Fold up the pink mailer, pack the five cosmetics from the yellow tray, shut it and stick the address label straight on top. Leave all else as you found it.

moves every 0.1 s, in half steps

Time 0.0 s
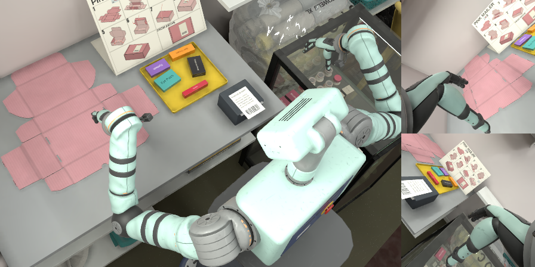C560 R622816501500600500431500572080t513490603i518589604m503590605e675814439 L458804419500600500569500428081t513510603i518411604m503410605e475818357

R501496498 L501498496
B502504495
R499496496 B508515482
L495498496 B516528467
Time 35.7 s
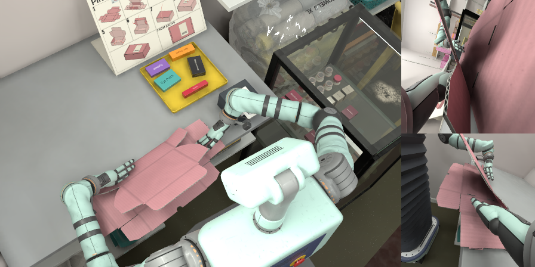C560 R544871442522592468404514475025t546587562i522621581m503631583e623818441 L454874413498588547417524450019t532408557i521379581m503373588e466845320

Rm486466523 Lt530515508i501501500
Lt531516507
Lt532518509i501501501
Lt532519509i501500500
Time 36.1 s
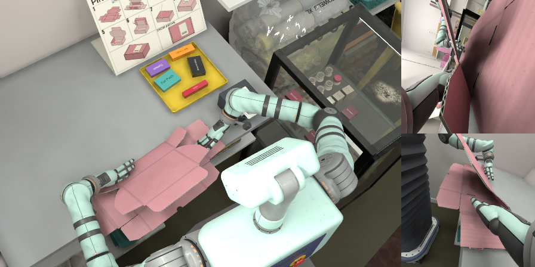C560 R544871442522592468404514475025t546587562i522621581m503631583e623818441 L454874414498589546417525449019t534408559i521381582m503372588e466845320

Rm486465523 Lt530519508
Lt530520508i501500500
Rm487465523 Lt533521507
Lt533522507
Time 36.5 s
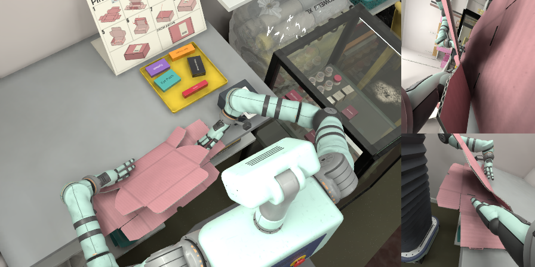C560 R544871442522592468404514475025t546587562i522621581m503631583e623818441 L454874414498588547418525449019t535408561i522380581m503372587e466845320

Lt534524507m500499498
Lt535525507
Lt535526507m500498497
Lt536527506
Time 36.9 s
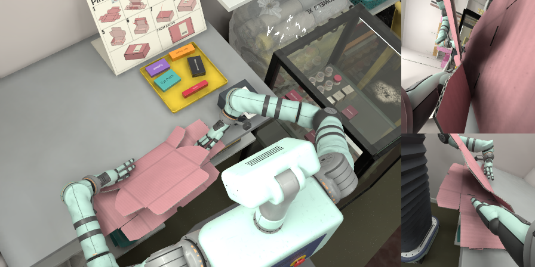C560 R544871442522592468404514475025t546587562i522621581m503631583e623818441 L454873414498588547418525449019t536409561i522381582m503373589e466845320

Lt537528506m500497497
Lt537528505
Lm500497497
Lm500498497
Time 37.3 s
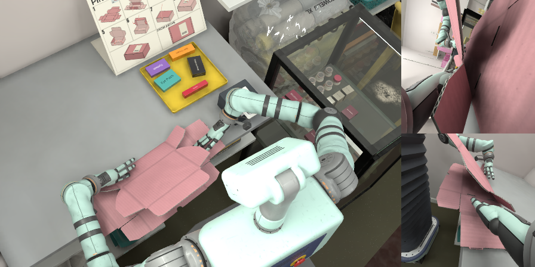C560 R544871442522592468404514475025t546587562i522621581m503631583e623818441 L454873414498588547418525449022t537410563i522381582m503370585e466845320

Lt536527504
Lt535527505
Rm488465523 Lm500499498
Lm500499498
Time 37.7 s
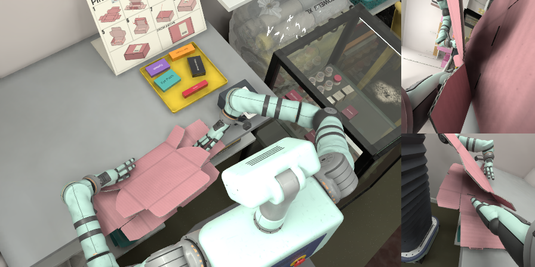C560 R544871442522592468404514475025t546587562i522621581m503631583e623818441 L454873414498588547418525449021t538410563i522381582m503372587e466845320

Lt535527505
hold
hold
Lt535527506m500498497
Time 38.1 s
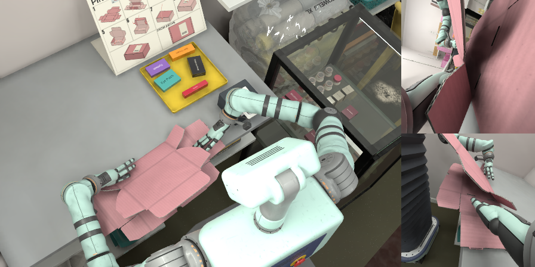C560 R544871442522592468404514475025t546587562i522621581m503631583e623818441 L454873414498588547418525449021t538411563i522381582m503373588e466845320

L499520497498502514500t533526506
L494506500492498512500
L486488506485492508500t533526506
L472468515472482496500t531526504
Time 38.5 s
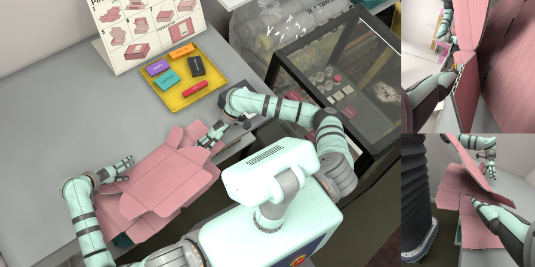C560 R544871443522592467404514475025t546587562i522621581m504630584e623818441 L452871414497593537422521441035t559424569i523381582m503373589e464844321

L458462527468474482500t523521499
Rm487466522 L445476542469468472500t509508499
L434490536475466473500t489486496
L424500508484468483500t479478495
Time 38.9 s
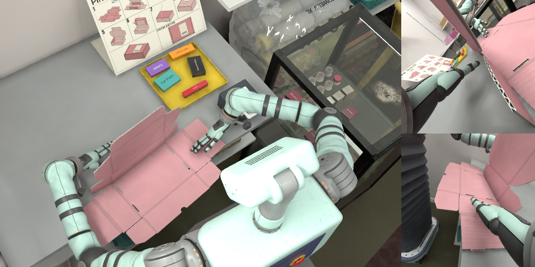C560 R544871443522592467404514475025t546587562i522621581m505630584e623818441 L439867420510598517443519420041t568431568i523381582m503373589e454835332

Rm486467522 L418502473491470495500t478479495
L417496443491474503500t484487495e480492462
L424490422485476508500t490494498
L437486407480478511500
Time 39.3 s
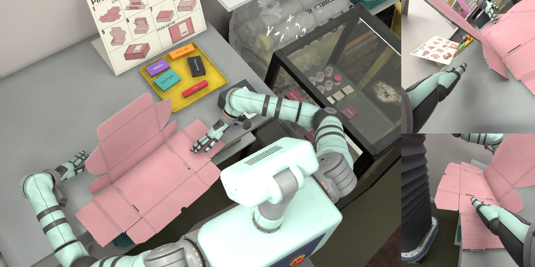C560 R544871443522592467404514475025t546587562i522621581m505630584e624818441 L422866406505599509460510409024t548414563i523381582m503373589e449831325

Rm485467522 L454484411480482511500
L467488429483486507500
L480492456488490505500
L493496481
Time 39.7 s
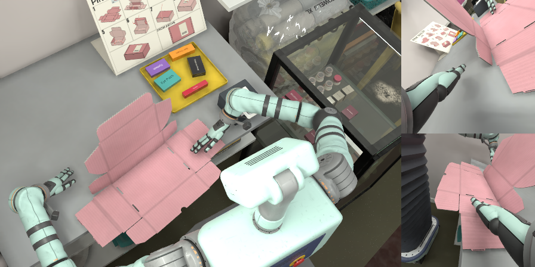C560 R544871443522592467404514475025t546587562i522621581m504630584e623818441 L415864391500600499469499405023t546413563i523381582m503373589e446828312

hold
Rm485467522 L501500504498500499500
hold
L501498503
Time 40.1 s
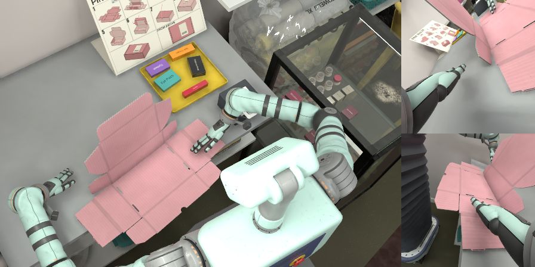C560 R544871443522592467404514475025t546587562i522621581m504630584e623818441 L415864391500600498469498405023t546413563i523381582m503373589e445828312

L505496491
L514496467
Rm484467522 L525494439e516506434
L537490409500504500500e525502407
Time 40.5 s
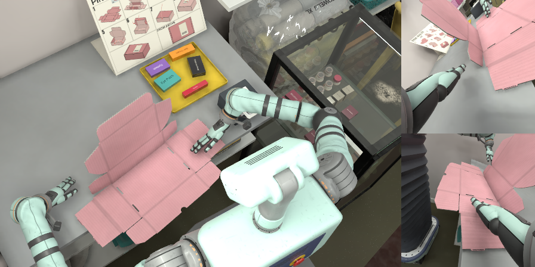C560 R544871443522592467404514475025t546587562i522621581m504630584e623818441 L419863381500600498468498405023t546413563i523381582m503373589e447828304

L550490392496514501500e526490395
L567490393491534503500e522476402
R508518500 L581492400486546504500e521470412
R508512502 L590498406486546504500e527472418
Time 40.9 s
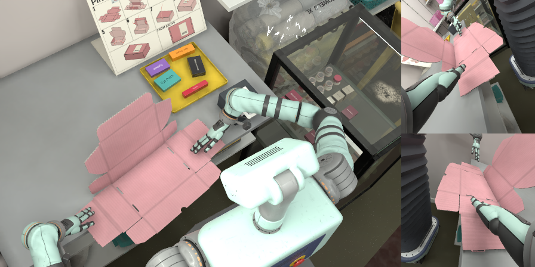C560 R544871442522592467404514475024t546587562i522621581m503629585e623818441 L434861357494600493446491416024t547413563i523381582m503373589e453824282

R508506502m486467521 L594508414489536501500e541480423
R508502502 L593520424494520498500e560496427
R510502503 L582534439e570510442
R510506503m489470517 L555546465e559522470
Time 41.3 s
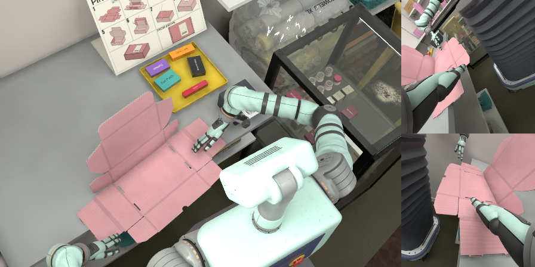C560 R543869442525591468405517475022t546587562i522621581m498624591e623816442 L451866343493599491436488424024t547413563i523381582m503373589e466824266

R508508502m491474515 L526546489e537526497
R508512502m494473515 L500534508e510522514
Rm495474514 L483520520498500499500e491516522
Rm495475514 L477506526
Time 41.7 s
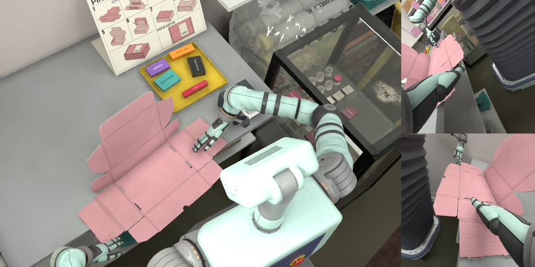C560 R543868443525591468405518475021t546587562i522621581m497622592e622816443 L451874344494599490436488424024t547413563i523381582m504373589e470828268

Rm496476513 L475498528
Rm496478513 L473496527
Rm497479512 L475498526
Rm497483511 L478498525m499497496
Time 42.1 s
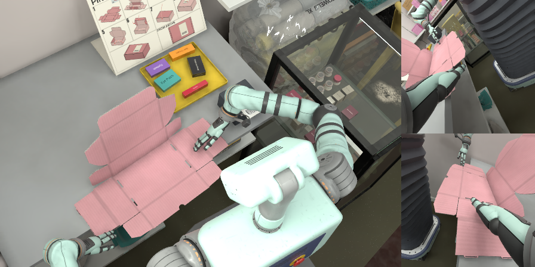C560 R544868443525591468405517476020t546587562i522621581m498620593e623816443 L445874349494599490435488425024t547413563i523381582m505373589e464829273

Rm497485510 L481498519
Rm497486510 L488498513m498497495
Rm498487509 Lm497497495
Rm497487509 Lm497497494
Rm496489508 Lm497497494
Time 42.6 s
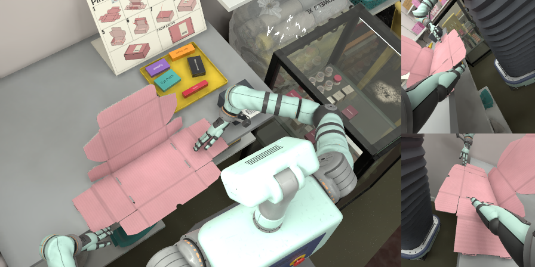C560 R544868443525591468404518476021t546587562i522621581m499622593e623816443 L443874351493599490435488425024t547413563i523381582m505373589e462829276

Rm497490507 Lm498497493
Rm497491507 Lm498497493
R503504497m498492506 L506498494503500499500m498498494
R503484497m498492506 L516498476508498494500m498496493e530506476
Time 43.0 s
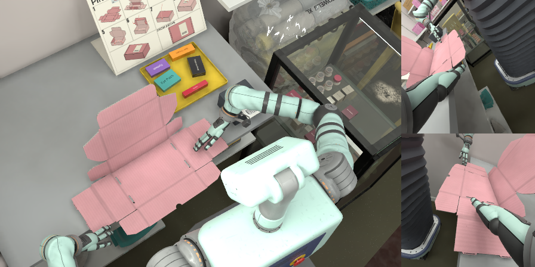C560 R544868443526591468405518476021t546587562i522621581m499623592e623815443 L444874351494599491435489424025t547413563i523381582m503371583e462829275

R496462492499500489500m499493505 L536502459514496488500m500497498e557510457
R482442484497506489500m500497502 L566510443520496481500m501501504e587512443
R459442469492516485500m505507494 L589520442525498479500m502503506e607516445
R431462451487526481500m505510492 L605530459525498479500m501502504e614520462
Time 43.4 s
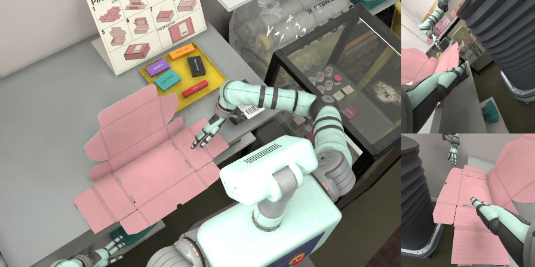C560 R539858440531588463405526481019t546587562i522621581m499617596e619809447 L457877341506600506437509423025t547413563i523381582m503370583e481832264

R411478441484534478500m504510492 L610536490522496482500m501501502e611526486
R404486437484536476500m502507493 L610536530517494484500e601536512
R408492438486534479500 L605534560512492487500m500501501e588540534
R420500446486532483500 L595528578509492492500e573542548
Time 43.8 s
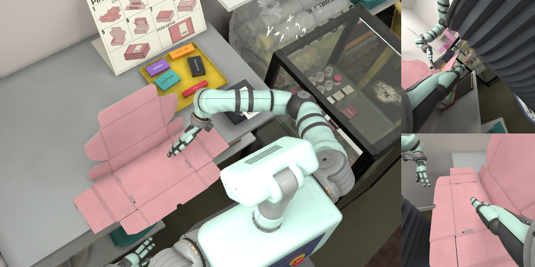C560 R519855426534577445409542501024t546587562i522621581m503628587e599808448 L481885346517596520443527422025t547413563i523381582m504371585e504839266

R442514459491524489500 L576518586e552540556
R467536473495512494500 L554506588503498499500e522538559
R485546487 L535494578502498501500e489526543
R494544492 L520484557e476514524
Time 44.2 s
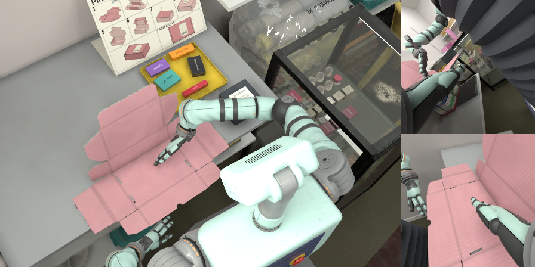C560 R511860420533572438412548509024t546587562i522621581m503628586e590812445 L493888363518596523445529422025t547413563i523381582m503371586e509847277

R497532495 L513468533499498502500
R502522494m497499502 L507448513497494501500
R502516494m492498503 L500436506497492501500
L491430516497490501500e477502506
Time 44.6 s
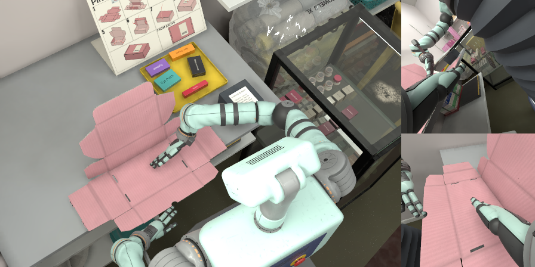C560 R510865419529574439411544510027t546587562i522621581m512635577e590814444 L496880369515596522447527420024t547413563i523381582m505373588e505847278

Rm489494509 L480434530495488503500m497497497e465510525
Rm489490513 L472446542492486504500m499499498e450516541
Rm488490513 L466462550488488505500e440518559
Rm487489514 L462478555481488509500e433516574
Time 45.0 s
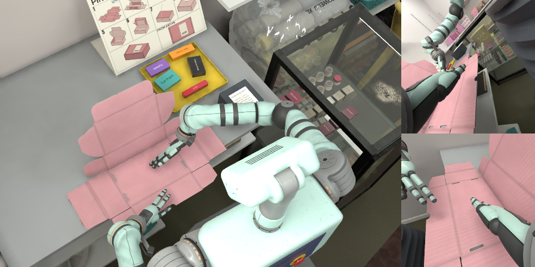C560 R509865419529574439410543510028t546588562i522621581m511635576e591815444 L490867378510598517454520413024t547413563i523381582m503371586e495850287

Rm486488515 L463494553477486512500e439512575
Rm486487516 L469512545479488512500e457508564
Rm485486516 L477520533482492509500m500500501e474506549
Rm484488514 L486516519486496506500
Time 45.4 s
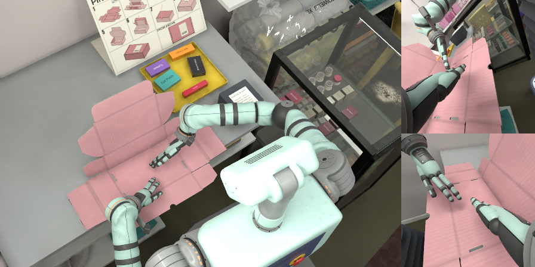C560 R509865419528574439410542510027t546588562i522621581m510634578e591815444 L482869388502600501461502408025t547413563i523381582m503371585e484852301

Rm484486515 L495508509490498505500
Rm485486516 L499502504
Rm485485516
Rm485483517 L502498501500500500500
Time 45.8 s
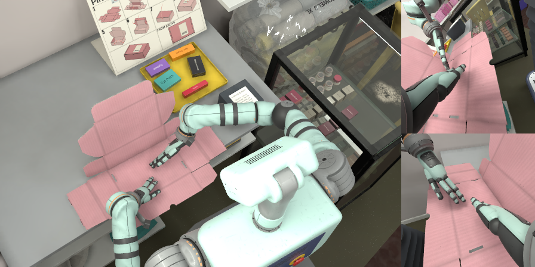C560 R509865419528574439410542510027t546588562i522621581m509634579e591815444 L481870389499600496462496407025t547413563i523381582m503371586e483852304

Rm484482517
Rm484482518
Rm484481518
Rm483480518
Rm483478519
Rm483477519
Rm482476519
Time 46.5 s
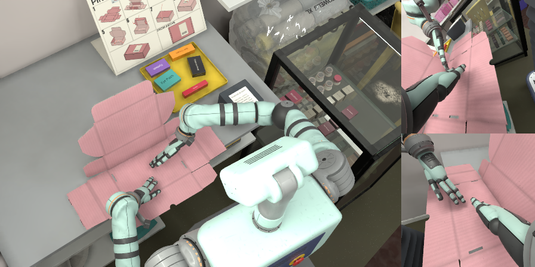C560 R508865419528575440410541510026t546588562i522621581m507633580e591815444 L481870389500600496462496407025t547413563i523381582m503371586e483852304

Rm482475519 L502498501
L502500501
Rm481475519
Rm482474519
Rm481474520
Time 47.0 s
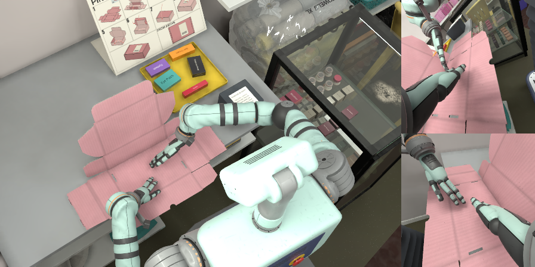C560 R508864419527575440409541510026t546588562i522621581m505632581e591815444 L481871389500600496462496407025t547413563i523381582m503371586e483852304

Rm482473520 L503496497
Rm482472520 L505496476505506497500
Rm482472520 L507498452510514495500
Rm481472521 L510504419518522491500e531482405
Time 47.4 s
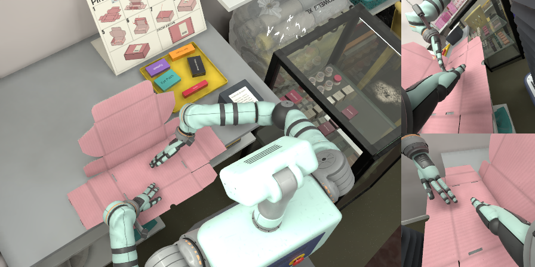C560 R508864419527575440409540510026t546588562i522621581m505631582e591815444 L482871381502600502455503411025t547413563i523381582m503371586e484851297

Rm481471521 L516510394523526486500e554472381
Rm481471521 L522524389526520485500e574464383
Rm482469522 L525540399523512486500e586462405
Rm483468522 L521558433516506488500e577476448
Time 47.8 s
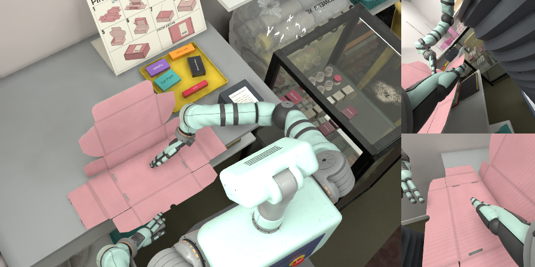C560 R508864419527576440409540510025t546588562i522621581m503631584e591815444 L487878359514597520446524420025t547413563i523381582m503371586e500844273

Rm483467523 L514572469511502491500e555496490
L514562510508496494500
Rm484468520 L516540543503492497500
Rm484470519 L516516557500490500500e503518532
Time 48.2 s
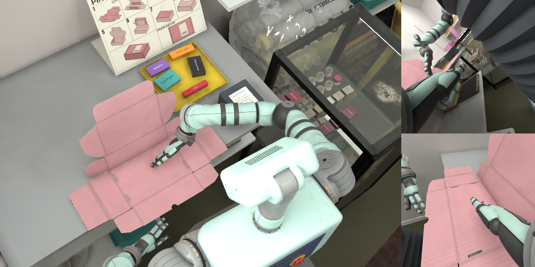C560 R508864419526576440409539510024t546588562i522621581m503628586e591815444 L490890363518595526450531419025t547413563i523381582m503371586e509846276

Rm484470519 L516498555500490500500e493514523
L512480535497494501500
Rm484470518 L505462516
L498444508497500503500m500499499
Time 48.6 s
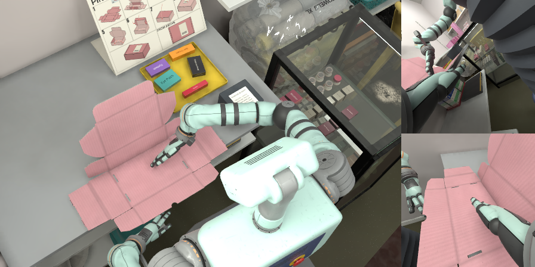C560 R508864419526576440409539510024t546588562i522621581m503628587e591815444 L492885370516596525453529417024t547413563i523381582m504372587e507848279

Rm484471518 L493434508495504503500
L488428519495504503500e446502513
L482430532495502503500m499497496e437506529
Rm484471517 L474440544492500504500e426508544
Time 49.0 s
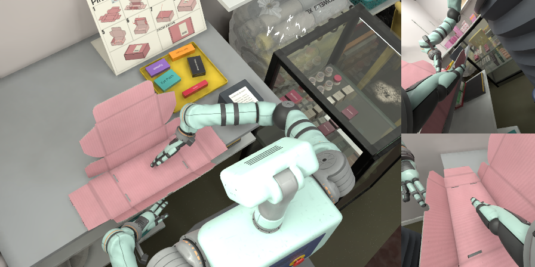C560 R508864419526576440409539510024t546588562i522621581m503628587e591815444 L488871374513597520450524417024t547413563i523381582m505373588e496848281

Rm484472517 L467454553490496505500e423508558
L465472560485492508500m496496495e428508570
R513518498 L464488562479488512500m496495493e435504576
Rm485472517 L469506553479488512500m493496495e456502568
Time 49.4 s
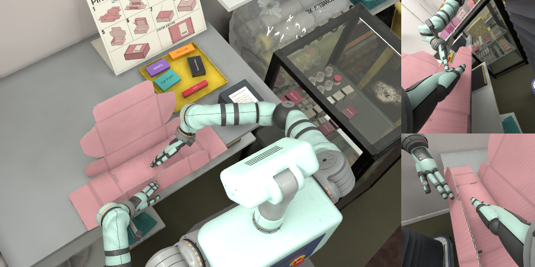C560 R508864419526576440409539510024t546588562i522621581m503628586e591815444 L480866386505600508453509412024t547413563i523381582m509372585e480849295

L477520541482490509500m492496495
Rm485473517 L487522527487492507500m491498498
Rm485472518 L492522519490494505500m487499498
L493518515m483500501
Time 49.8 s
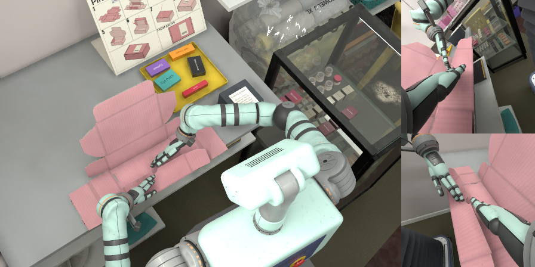C560 R508863418526576440409540511024t546588562i522621581m500629585e591815444 L478870389502600503454503411028t547413563i523381582m516365575e476849302

L496514513m481505508
Rm488472519 Lm479507511
Lm478508512
Rm489472520 Lm476509512
